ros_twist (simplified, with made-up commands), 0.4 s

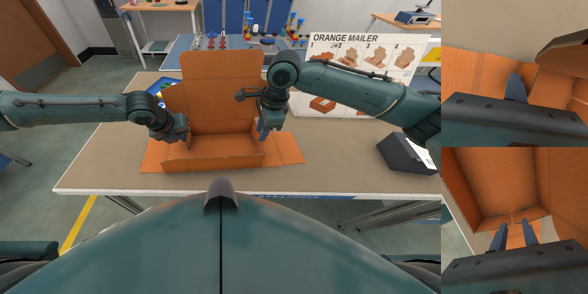R 445 -131 879, 6 1 -100, 100 6 6, 31. L 462 128 834, 36 -26 -90, 7 -95 30, 0. Base. Head 0 52. Camera 102 1 1240, 62 0 -79, 0 -100 0

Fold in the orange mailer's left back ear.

right_twist: {linear: {x: 0.000, y: 0.000, z: 0.000}, angular: {x: 0.00, y: 0.00, z: 0.00}}
right_gripper: {position: 0.032}
left_twist: {linear: {x: 0.036, y: -0.111, z: -0.026}, angular: {x: 0.58, y: 0.04, z: 0.01}}
left_gripper: {position: 0.000}
cmd_vel: {linear: {x: 0.000, y: 0.000}, angular: {z: 0.000}}
head: {pan: 0.00, tilt: 0.00}
